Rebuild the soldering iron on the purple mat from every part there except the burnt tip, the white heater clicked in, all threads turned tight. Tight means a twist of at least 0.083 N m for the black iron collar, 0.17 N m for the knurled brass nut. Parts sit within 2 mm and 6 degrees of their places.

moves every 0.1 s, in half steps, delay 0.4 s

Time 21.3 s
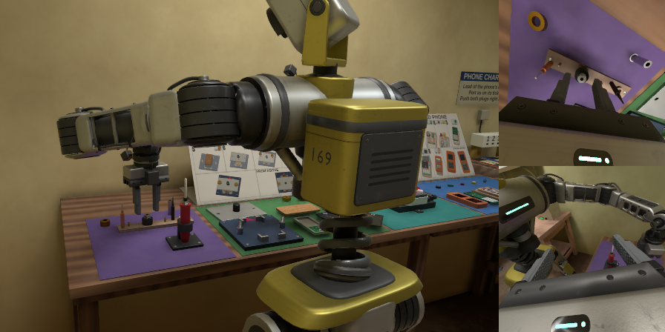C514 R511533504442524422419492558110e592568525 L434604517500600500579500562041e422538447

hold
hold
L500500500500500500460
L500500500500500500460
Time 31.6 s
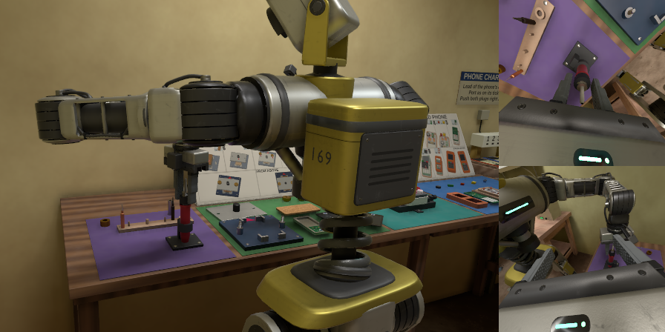C514 R511533504442523422419492558110e592568525 L464585492500600499582500443036e416530438

L500500500500396500500
L500500500500394500500
L500500500500394500500e500500500
L500500500500394500500
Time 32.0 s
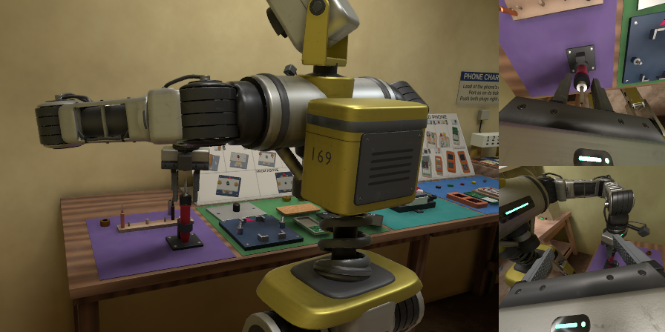C514 R511533504442523422419492558110e592568525 L464585492500600500599500517036e416532438

L500500500500394500500
L500500500500394500500
L500500500500394500500
L500498500500402500500
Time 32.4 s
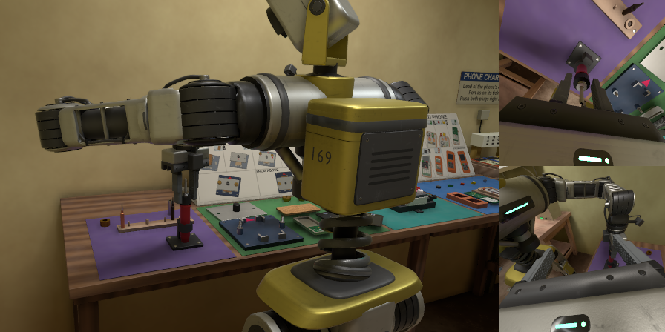C514 R511533504442523422419492558110e592568525 L464585492500600500559500581036e416533438

L500500500500438500500
hold
hold
L500500500500500500500
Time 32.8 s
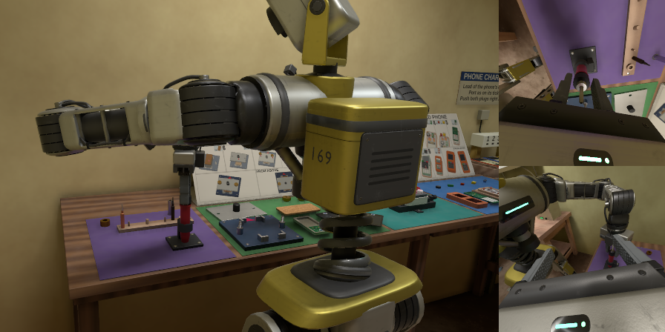C514 R511533504442523422419492558110e592568525 L464585492500600500485500599036e417535438

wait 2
L500500500500488500500
L500500500500478500464
L500500500500494500500
L500500500500524500500
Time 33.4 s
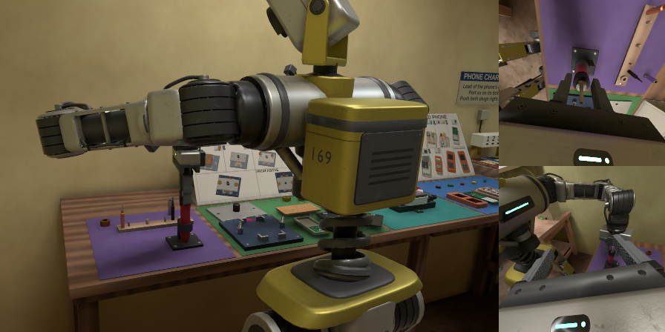C514 R511533504442523422419492558110e592568525 L464585492500600500467500595036e417536438

L499500502500562500500
L500500500500592500500
L500500500500604500500
L502500501500608500500e497482503
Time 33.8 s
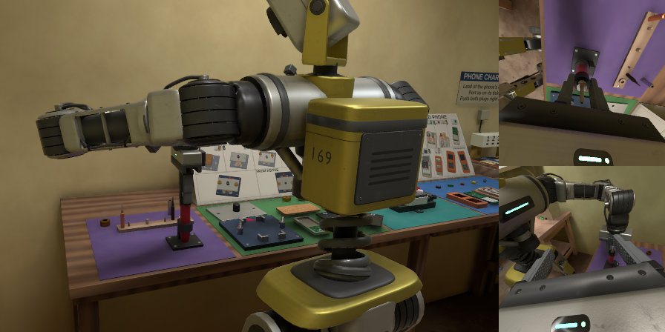C514 R511533504442524422419492558110e592568525 L464585492500600500463500593027e417536438

L502500501500608500500
L500500500500608500500
L500500500500608500500
L500500500500608500500
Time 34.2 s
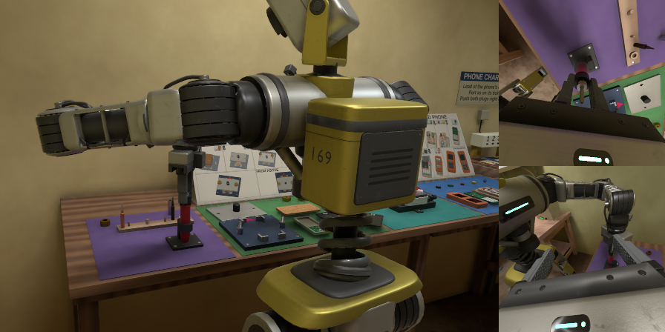C514 R511533504442524422419492558110e592568525 L464585492500600500528500596027e417535438

L502500501500608500500
L502500501500608500500
L500500500500608500500
L500500500500610500500
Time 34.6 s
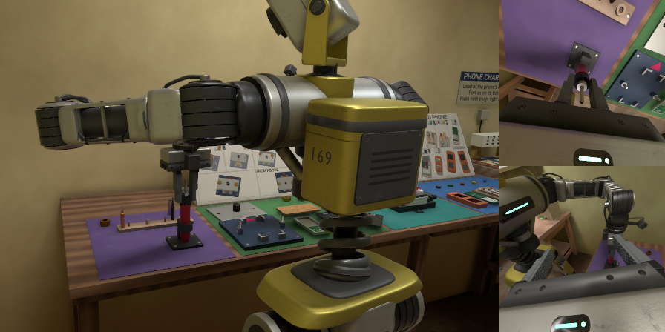C514 R511533504442523422419492558110e592568525 L464585492500600500588500548027e416532438

L500500500500610500500
L500500500500608500500
L500500500500608500500e500486503
L500500500500608500500
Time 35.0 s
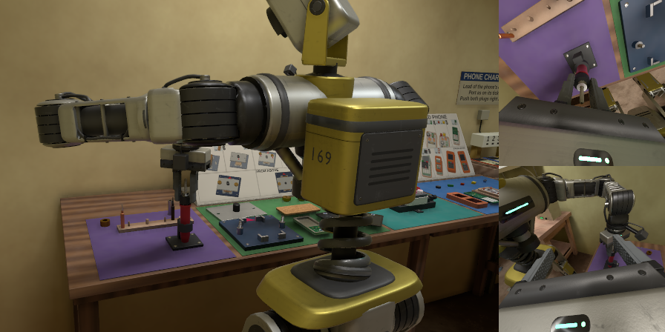C514 R511533504442524422419492558110e592568525 L464585492500600500596500470027e416531438

L500500500500608500500
L499500502500608500500
L499500502500608500500
L499500502500608500500
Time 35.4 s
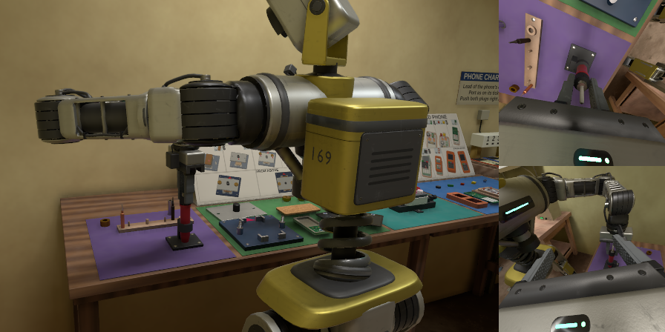C514 R511533504442523422419492558110e592568525 L464585492500600500545500411027e416530438

L500500500500608500500
L500500500500608500500
L499500502500608500500
L499500502500608500500e500488503
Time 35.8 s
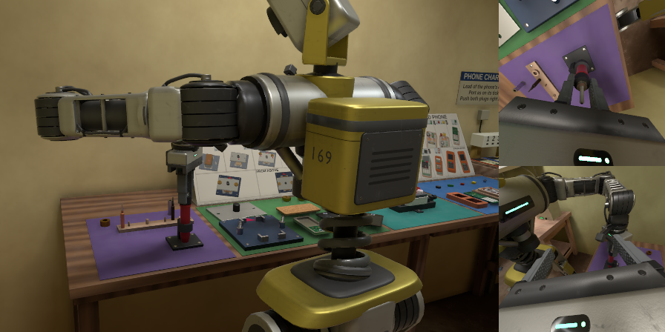C514 R511533504442523422419492558110e592568525 L464585492500600500468500405027e416528438

L499500502500608500500
L499500502500610500500
L500500503500610500500
L500500503500600500500
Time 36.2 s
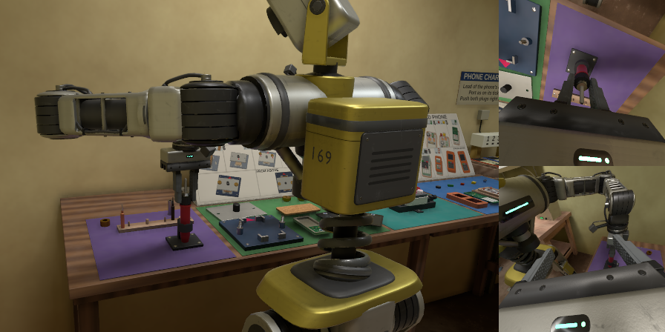C514 R511533504442524422419492558110e592568525 L464585492500600500410500457027e416528438

L500500503500564500500
hold
hold
hold
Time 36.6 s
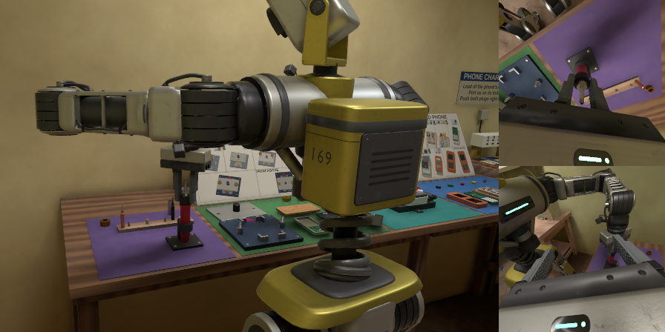C514 R511533504442524422419492558110e592568525 L464585492500600500406500534027e416526439

L500500500500500500500
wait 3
L502500501500486500510
L500500503500468500509
L500500500500438500500
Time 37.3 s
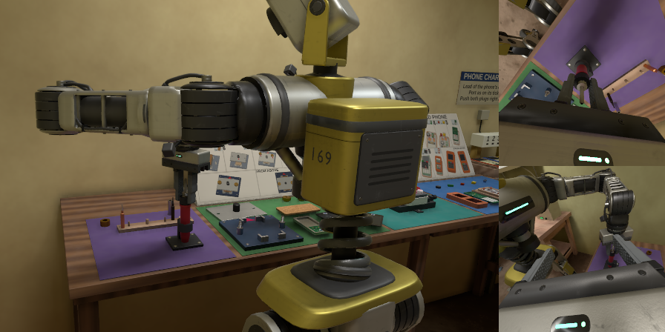C514 R511533504442523422419492558110e592568525 L464585492500600500414500552027e416526439

L500500500500410500500
L500500500500396500500
L500500500500394500500
L500500500500394500500
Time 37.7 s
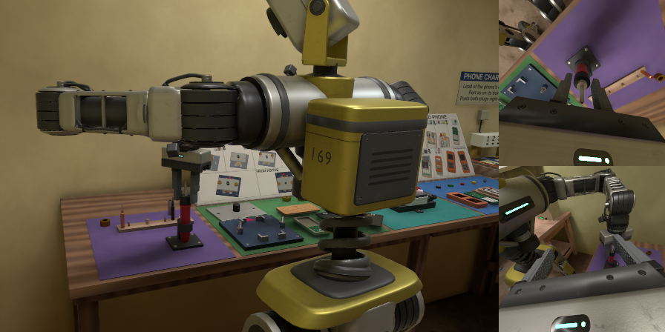C514 R511533504442523422419492558110e592568525 L464585493500600500407500537036e416526439

L498500499500394500500
L500500500500394500500e500500500
L500500500500394500500
L500500500500394500500
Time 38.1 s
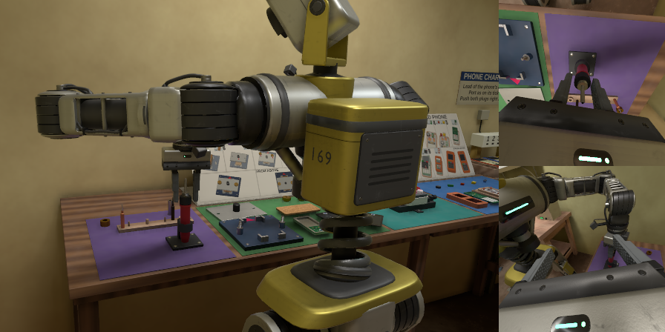C514 R511533504442523422419492558110e592568525 L464585492500600500407500463036e416528439

L500500500500394500500
L500500500500394500500
L500500500500394500500
L500500500500394500500
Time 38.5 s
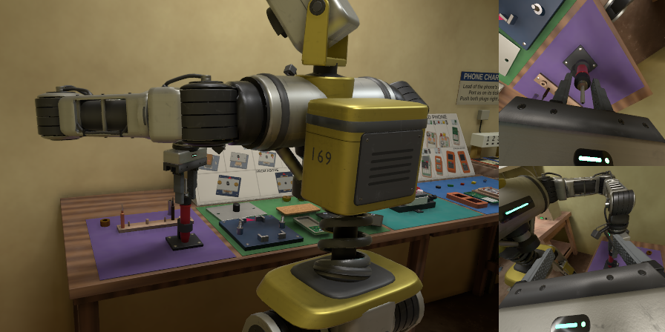C514 R511533504442523422419492558110e592568525 L464585492500600500460500408036e416528439

L500500500500394500500
L500500500500394500500e500500500
L500500500502394501500
L500500500502394501500
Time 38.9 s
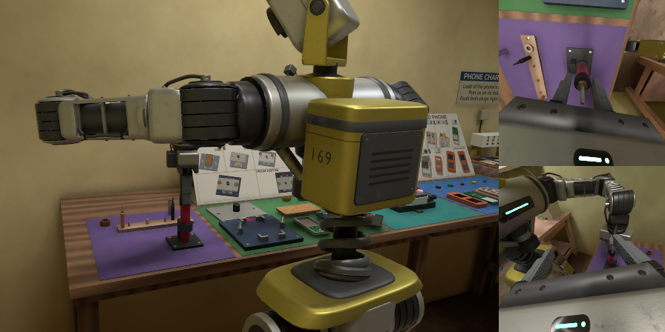C514 R511533504442523422419492558110e592568525 L464585492500600500536500407036e416530438

L500500500500394500500
L500500500498394499500
L500500500500394500500
L500500500500394500500
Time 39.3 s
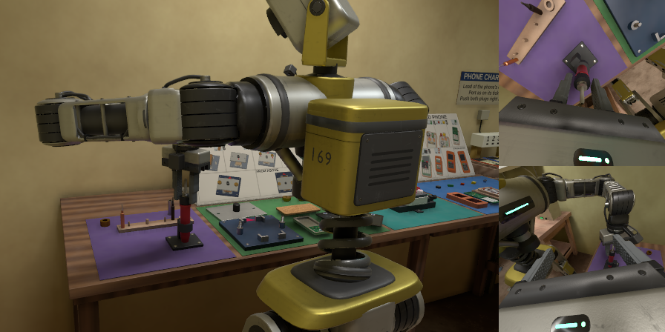C514 R511533504442523422419492558110e592568525 L464585492500600500591500459036e416531438

L500500500500396500500
L500500500500394500500
L500500500500394500500e500500500
L500500500500394500500
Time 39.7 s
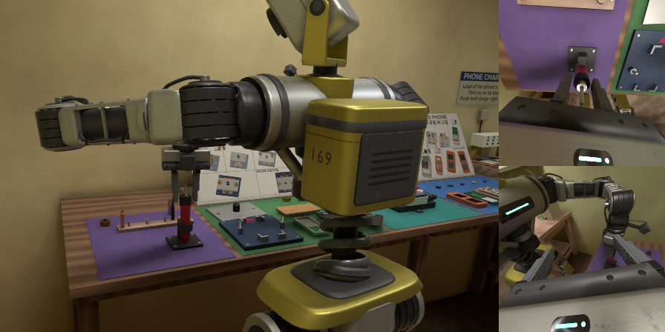C514 R511533504442523422419492558110e592568525 L464585492500600500594500535036e416533438

L500500500500394500500
L500500500500394500500
L500500500500402500500
L500500500500438500500
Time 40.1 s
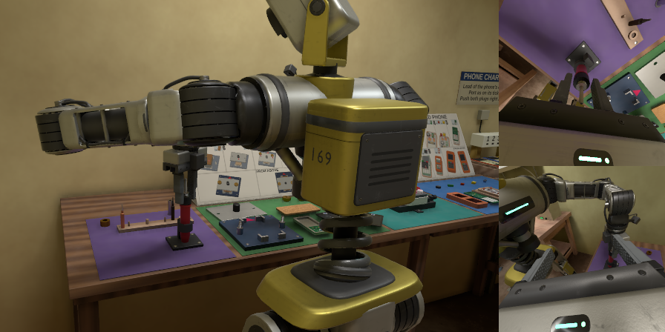C514 R511533504442523422419492558110e592568525 L464585492500600500542500591036e416534438

L500500500500476500500
hold
hold
L500500500500488500500
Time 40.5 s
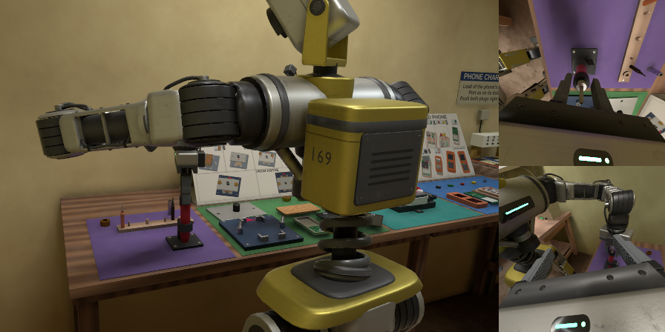C514 R511533504442523422419492558110e592568525 L464585492500600500472500596036e417536438

L500500500500478500464
L500500500500494500500
L499500502500524500500
L500500500500562500500
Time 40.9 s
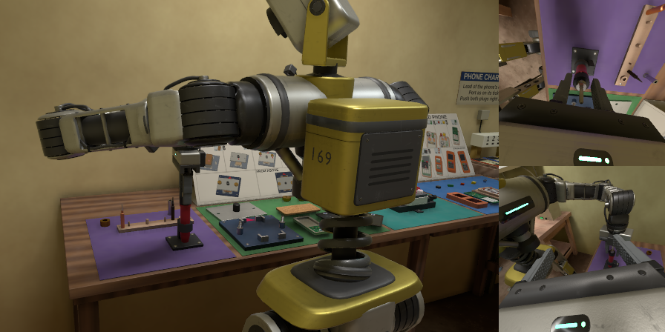C514 R511533504442523422419492558110e592568525 L464585492500600500466500594036e417537438

L500500500500592500500
L500500500500606500500
L499500502500608500500
L499500502500608500500e497486500
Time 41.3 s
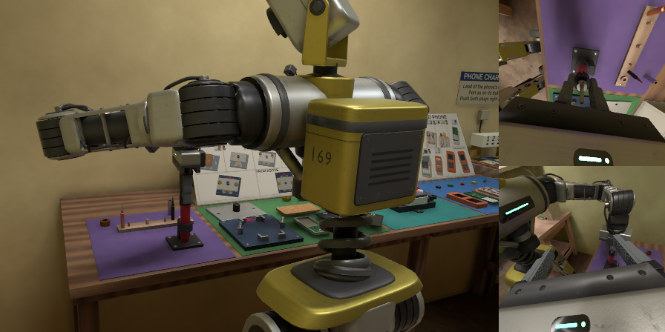C514 R511533504442524422419492558110e592568525 L464585492500600500472500596027e417537438

L499500502500608500500
L499500502500608500500
L499500502500608500500
L499500502500608500500
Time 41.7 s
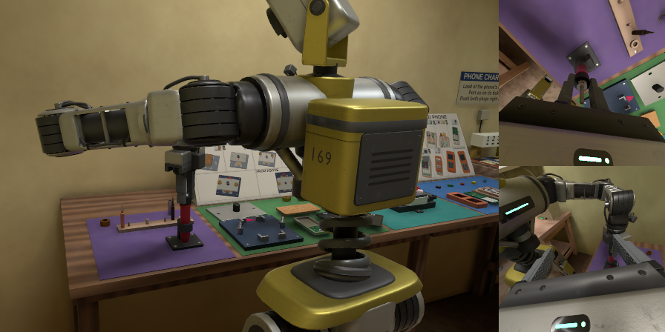C514 R511533504442524422419492558110e592568525 L464585492500600500546500589027e417535438

L499500502500608500500
L499500502500608500500
L500500503500608500500
L500500503502608501500e497486500
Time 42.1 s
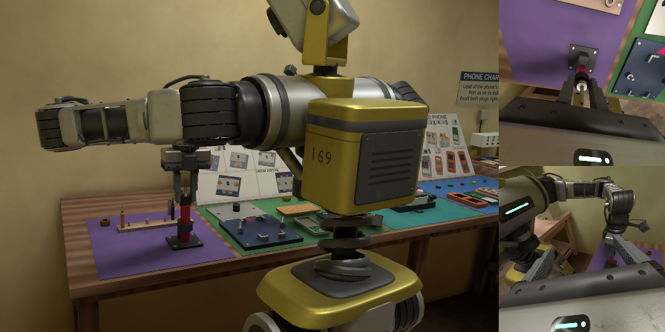C514 R511533504442524422419492558110e592568525 L464585492500600500596500529027e416533438

L500500503502608501500
L499500502500608500500
L499500502500608500500
L500500503502608501500
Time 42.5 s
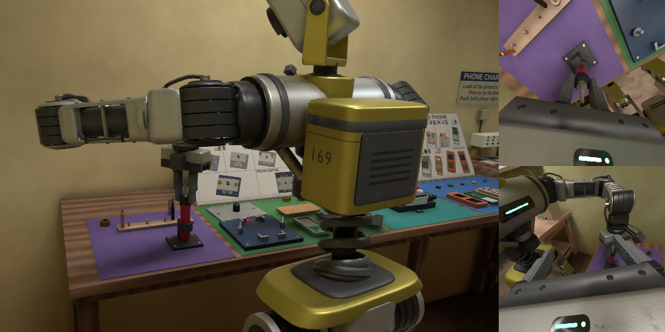C514 R511533504442524422419492558110e592568525 L464585492500600500588500452027e416532438

L500500503500610500500
L500500503500610500500
L502500501502608501500
L500500500500608500500
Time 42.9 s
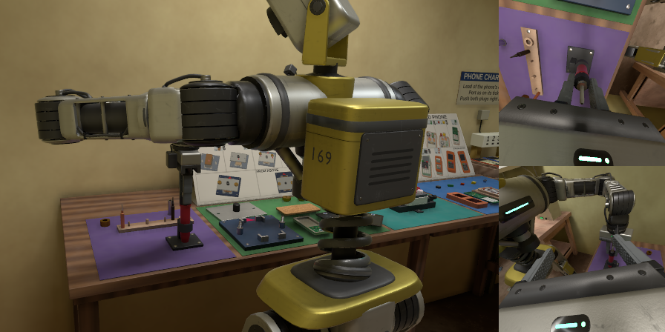C514 R511533504442523422419492558110e592568525 L464585492500600500527500404027e416530438

L502500501500608500500e499486502
L500500503500608500500
L500500503500608500500
L502500501500608500500
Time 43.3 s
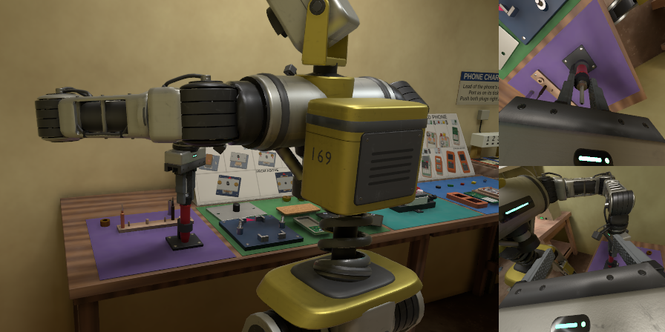C514 R511533504442524422419492558110e592568525 L464585492500600500450500413027e416529439

L502500501500608500500
L502500501500610500500
L502500501500602500500
L502500501500564500500
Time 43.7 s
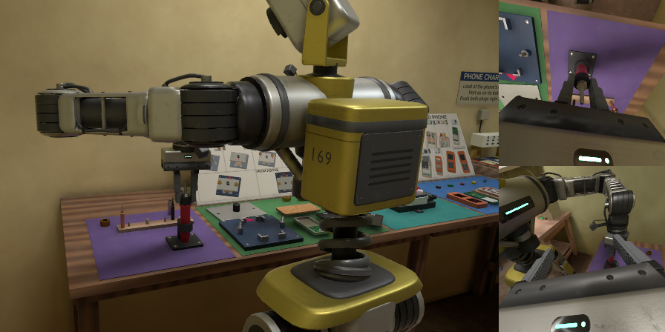C514 R511533504442524422419492558110e592568525 L464585492500600500403500475027e416527439

L500500500500524500500
hold
hold
L502500501500486500510
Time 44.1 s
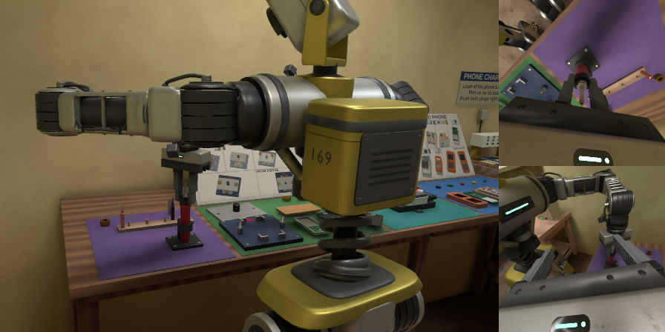C514 R511533504442524422419492558110e592568525 L464585492500600500412500547027e416526439

L502500501500468500500
L500500500500438500500
L500502500500410500500
L500500500500396500500e500500500
